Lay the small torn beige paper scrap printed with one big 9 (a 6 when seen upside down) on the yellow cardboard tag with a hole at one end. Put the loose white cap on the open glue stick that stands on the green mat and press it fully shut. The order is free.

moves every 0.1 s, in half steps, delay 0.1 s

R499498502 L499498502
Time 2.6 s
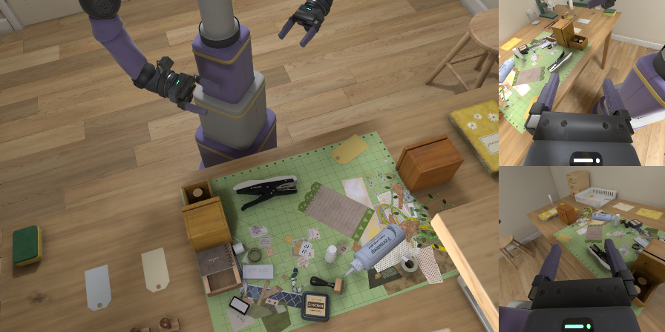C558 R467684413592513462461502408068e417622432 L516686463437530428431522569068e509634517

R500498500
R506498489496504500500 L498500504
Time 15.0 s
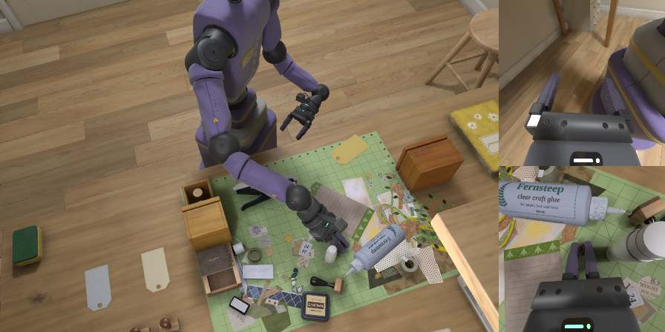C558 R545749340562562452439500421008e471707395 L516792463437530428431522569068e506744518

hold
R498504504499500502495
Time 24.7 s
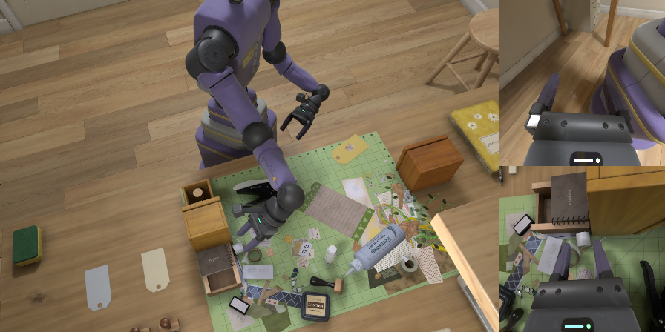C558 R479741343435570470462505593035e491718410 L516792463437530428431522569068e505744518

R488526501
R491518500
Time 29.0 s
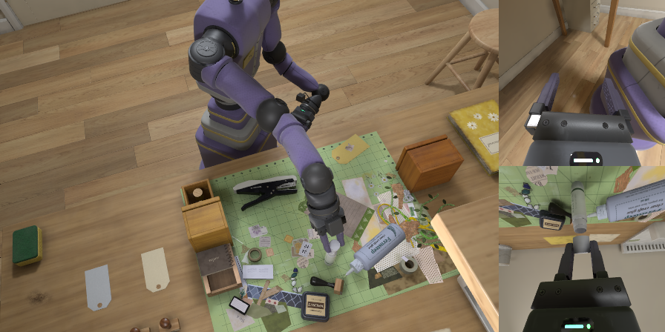C558 R535723331523584451591500542025e501691406 L516792463437530428431522569068e505745518

R496500507500500500500
hold
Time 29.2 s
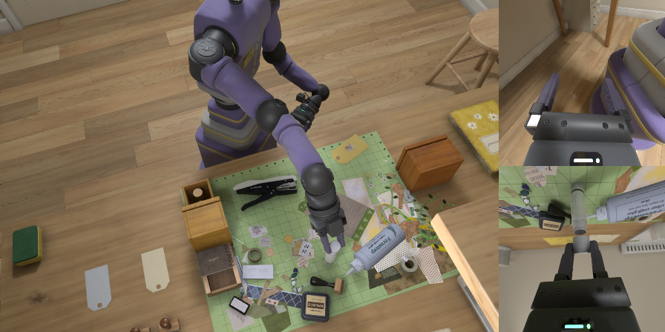C558 R535723331523584451591500542025e501691406 L516792463437530428431522569068e505745518

hold
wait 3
R495498509
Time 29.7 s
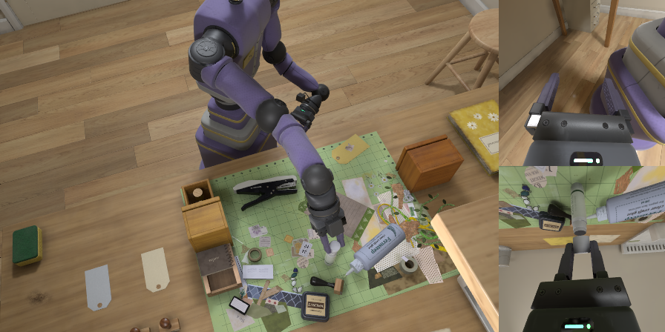C558 R535723332523584451591500542025e501692406 L516792463437530428431522569068e505745518

hold
hold
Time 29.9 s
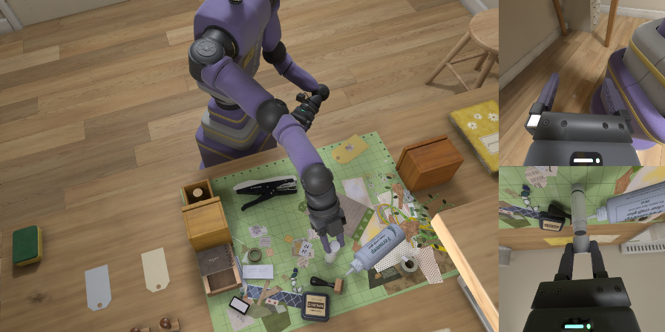C558 R535723332523584451591500542025e502692407 L516792463437530428431522569068e505745518

R495498504
hold
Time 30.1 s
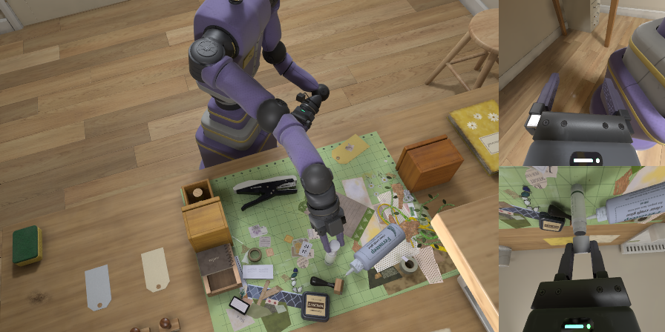C558 R535723332523584451591500542025e502692407 L516792463437530428431522569068e505745518

hold
hold
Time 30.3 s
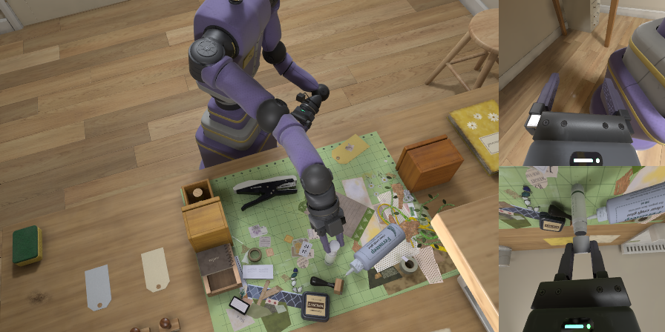C558 R534723332523584451591500542025e502692407 L516792463437530428431522569068e505745518

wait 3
R498500504
R497502501501500498500
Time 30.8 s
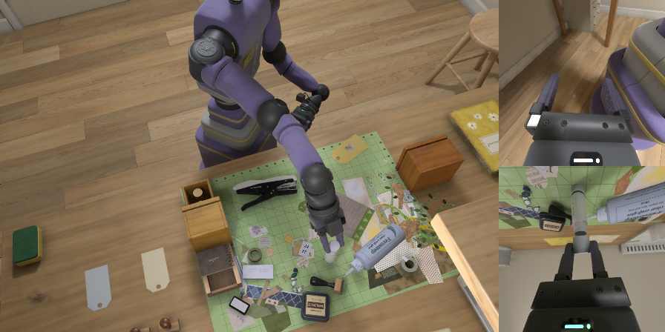C558 R535724332523584451591500542025e502692407 L516792463437530428431522569068e505745518

R496502503
R497504505
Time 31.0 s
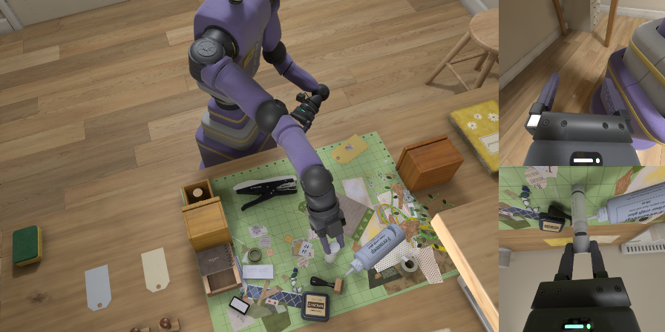C558 R535724331523584452591499542025e501692406 L516792463437530428431522569068e505745518

R496506507
R496506507
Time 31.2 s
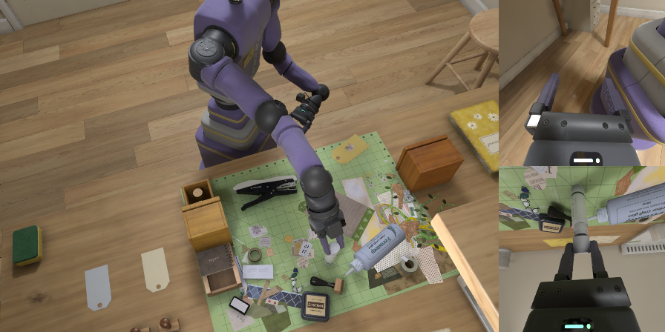C558 R535725331523584452591499542025e501692406 L516792463437530428431522569068e505745518

R497504505
R498502504
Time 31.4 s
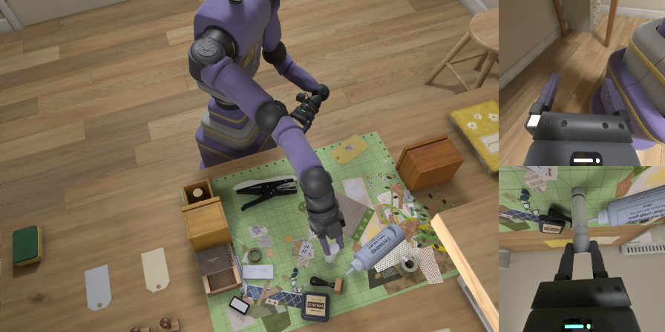C558 R535726331523584452591499542025e501693406 L516792463437530428431522569068e505745518

R497502505496500498500
R496504507493500496500
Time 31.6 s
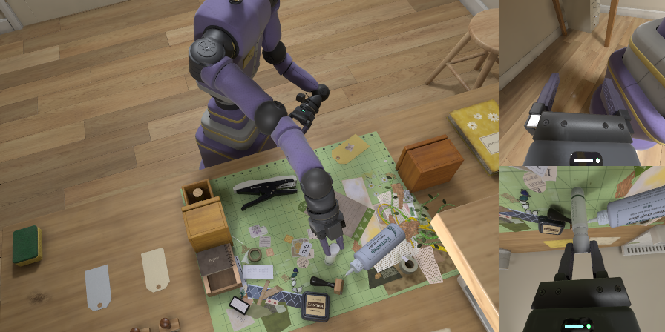C558 R535726331523584451591499542025e500692405 L516792463437530428431522569068e505745518

R498504508487500495500
R495504509481500492500
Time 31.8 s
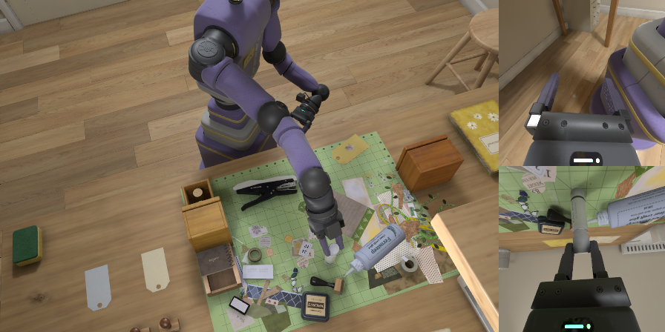C558 R535727331525582448591499542025e502695407 L516792463437530428431522569068e505745518

R495502509488500494500
hold
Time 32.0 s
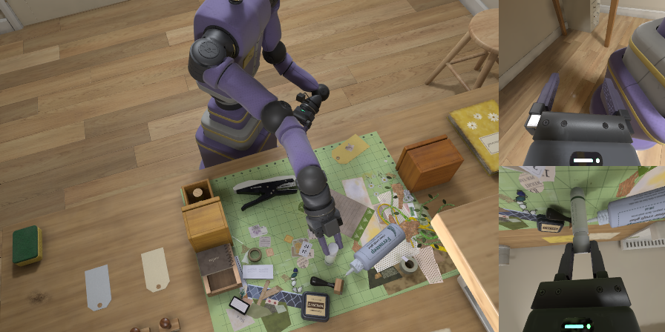C558 R534728332527578443591499542025e504700411 L516792463437530428431522569068e505745518

hold
hold
hold
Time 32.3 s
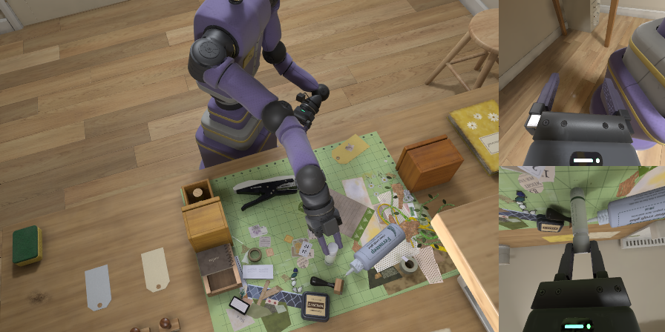C558 R534728332528577443591499542025e505701412 L516792463437530428431522569068e505745518

hold
R499496502
hold
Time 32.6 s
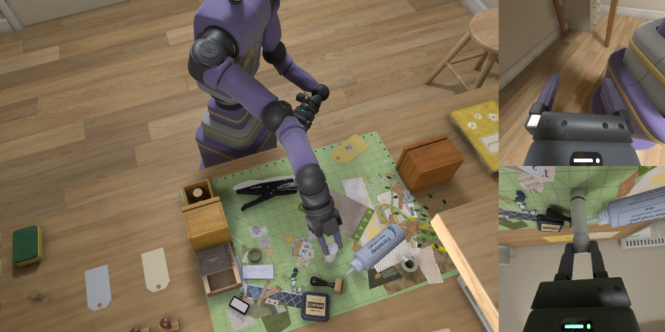C558 R534728332527577443591499542025e505701412 L516792463437530428431522569068e505745518

hold
hold
R499502506495500497500
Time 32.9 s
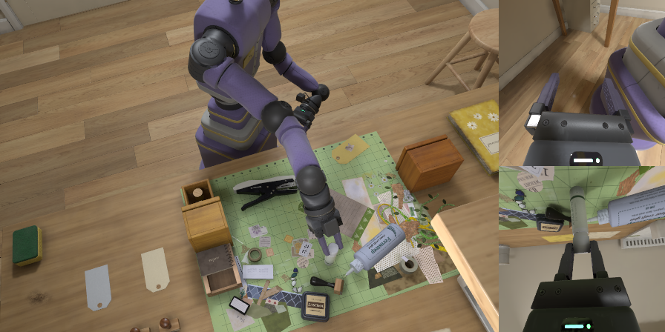C558 R534728332528577443591499542025e504700412 L516792463437530428431522569068e505745518

R499506506492500498500
R498508504494500499500
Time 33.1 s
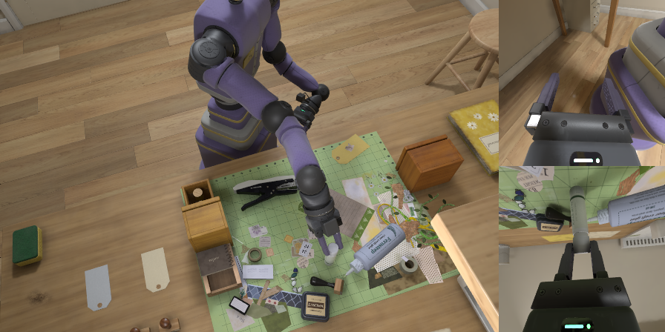C558 R534728332528576442591499542025e505701413 L516792463437530428431522569068e505745518

R496508503
R498512504
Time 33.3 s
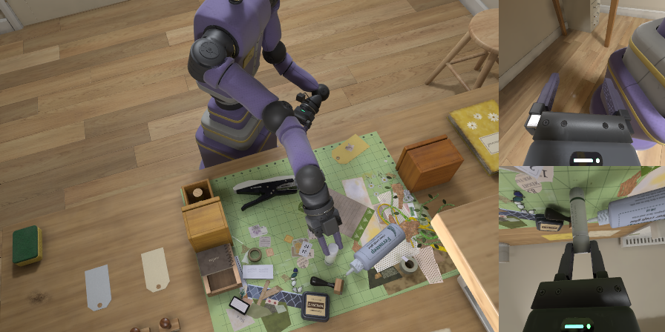C558 R534729332528574439591500542025e505703414 L516792463437530428431522569068e505745518

R499516502
R499518502
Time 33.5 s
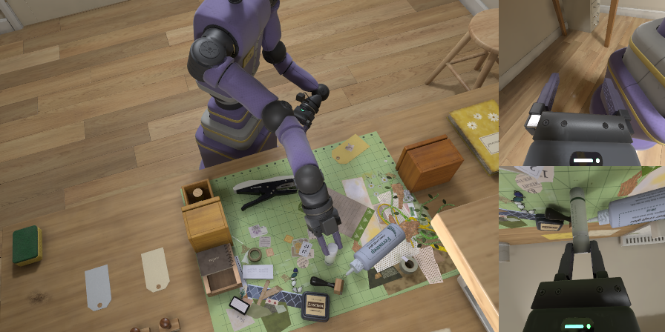C558 R534729332529574439591500542025e505703414 L516792464437530428431522569068e505744518

R499518502
hold
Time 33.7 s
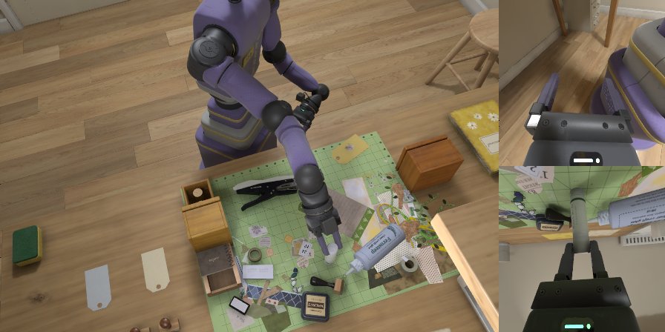C558 R534729332529573438591500542025e505703414 L516792464437530428431522569068e506744518

hold
R500512500
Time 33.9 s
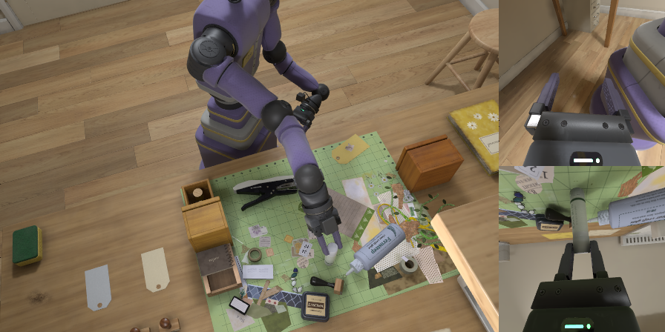C558 R534729332529573438591500542025e505704414 L516792464437530428431522569068e506744518

R499506502
R497498501
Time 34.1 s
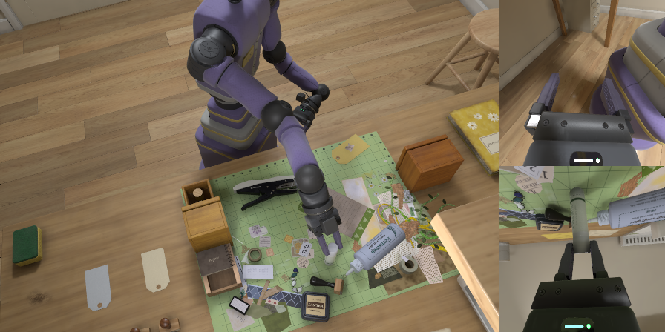C558 R534729332528574439591500542025e505703414 L516792463437530428431522569068e506745518

R497492501
R498490504501500498500
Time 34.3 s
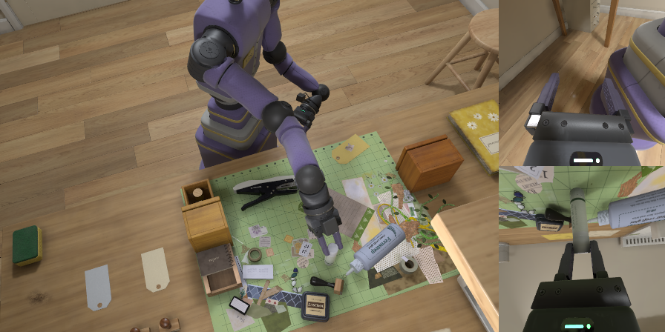C558 R535729332528575440591500542025e505703414 L516792463437530428431521569068e506745518

R497488505
hold
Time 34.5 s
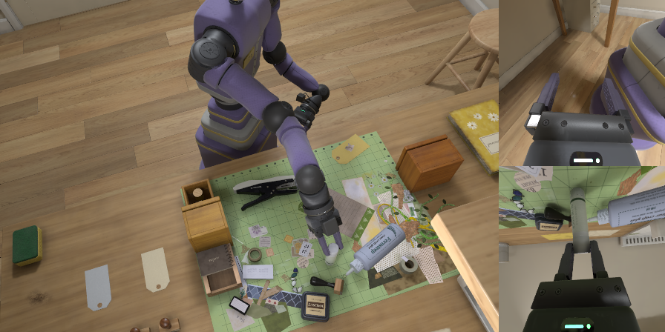C558 R535728332529575440591499542025e505703414 L516792463437530428431522569068e505745518

hold
hold
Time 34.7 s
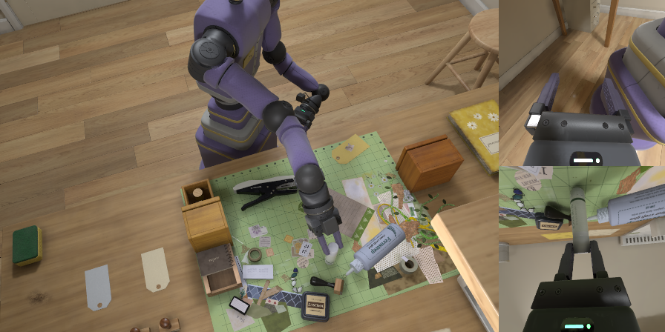C558 R535728332529574440591499542025e505702414 L516792463437530428431522569068e505745518

R498502504
R498506504500500500517
R498504504
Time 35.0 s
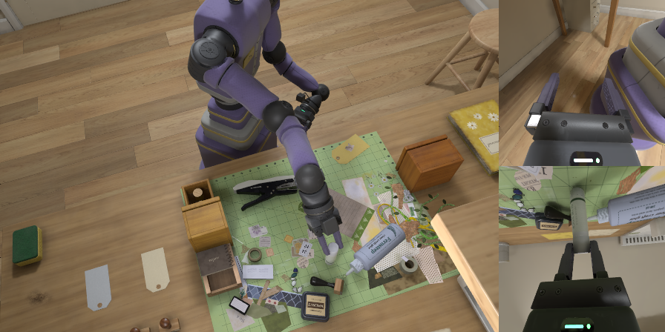C558 R535728332529574440591499542025e505703414 L516792463437530428431522569068e505745518

hold
R495498504
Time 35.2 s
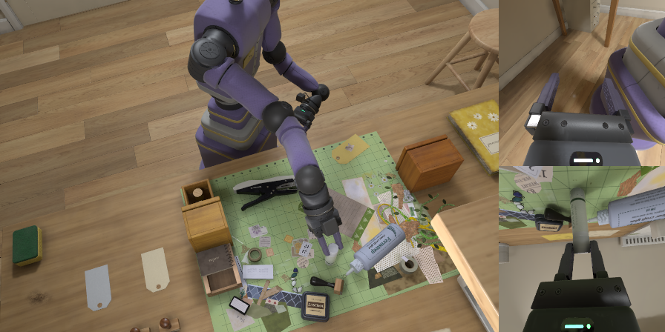C558 R535729332529575440591499542034e505703414 L516792463437530428431522569068e505745518

hold
hold
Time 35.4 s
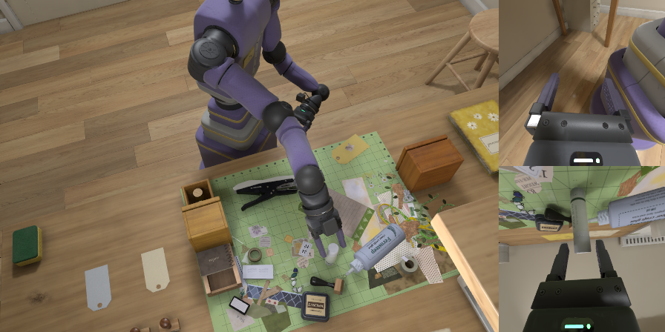C558 R534729332529574440591499542042e505703414 L516792463437530428431522569068e505745518

R500496504500500500504
R497484510
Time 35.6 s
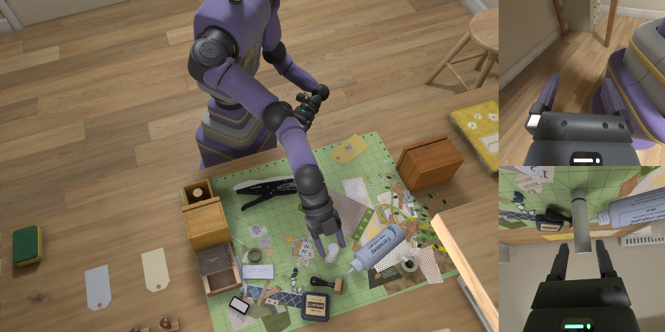C558 R534729332529575440591499542042e505703414 L516792463437530428431522569068e505745518

R493470514500500500509e511486508
R489450521
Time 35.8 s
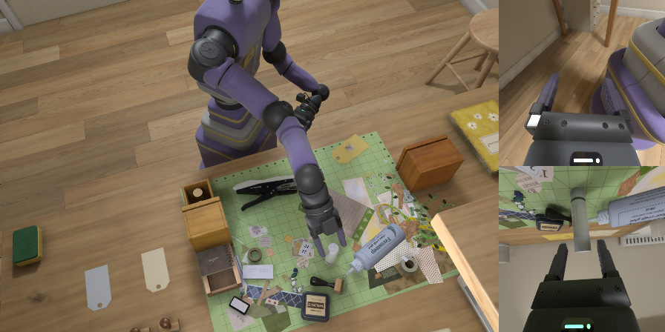C558 R534728332529575440591499542046e505703414 L516792463437530428431522569068e505745518

R486436531500500500509
R482430538
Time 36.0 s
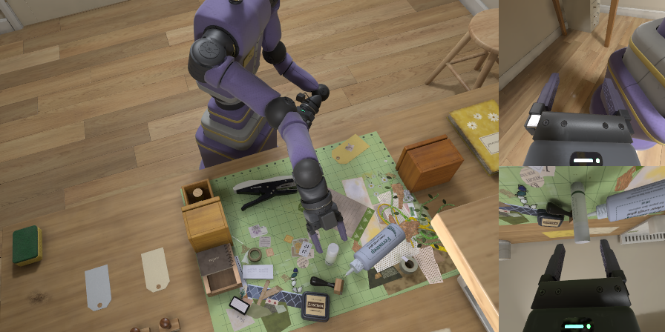C558 R533723334529575440591499542055e508701416 L516792463437530428431522569068e505745518

R481434540500500500504
R482448534
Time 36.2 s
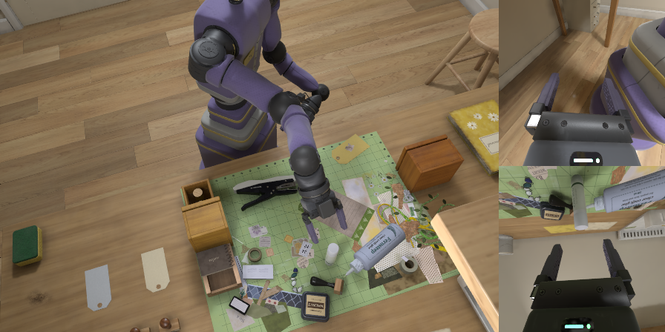C558 R532715338529575440591499542064e510699419 L516792463437530428431522569068e505745518

R487464525
R493480514
